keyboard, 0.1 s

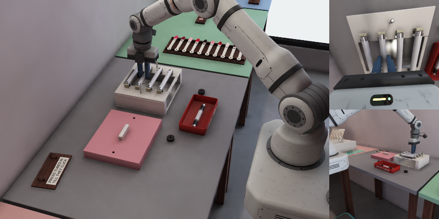R -100 899 1331, -1 100 -3, 95 0 -32, 15. Base. Camera 992, -1 63 78, 100 2 0

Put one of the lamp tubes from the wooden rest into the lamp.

> f3 x14
